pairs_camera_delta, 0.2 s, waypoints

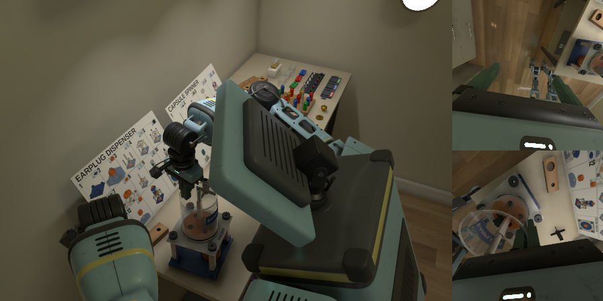R -119 129 1117, 0 78 63, -76 -41 50, 3. L -203 273 758, 0 77 64, 42 -57 70, 110. Base. Camera 1048, 1 -78 -63

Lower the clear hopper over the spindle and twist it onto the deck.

R: position x=+0 y=+4 z=+3 rotation rx=-0.1 ry=+0.1 rz=-0.1 grip=-3 | base forward=+0 left=+0 turn_left=+0.0
